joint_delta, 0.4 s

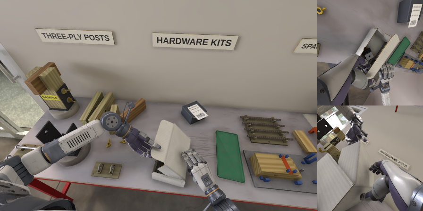R joints -6 28 -42 95 10 21 1, 430 -20 97, 63 53 -56, 35 46 82, 79, tips 15 0 124, 21 94 126, 4 94 125, -12 95 122, -28 95 107. L joints 11 49 -31 112 86 -65 101, 411 115 201, -16 -98 -14, -27 -9 96, 20, tips 15 -29 125, 21 -64 126, 4 -64 125, -13 -65 122, -28 -67 109. Torso joints 846. Base. Head 17 46. Camera 127 24 759, 67 21 -72, 30 -96 0

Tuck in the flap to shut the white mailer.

R494493506502499496493499t500500500i501499500m500500500r500500500l500500499 L494505506490516500476489t500494500i500507500m500504500r500505500l500505500 B500500500
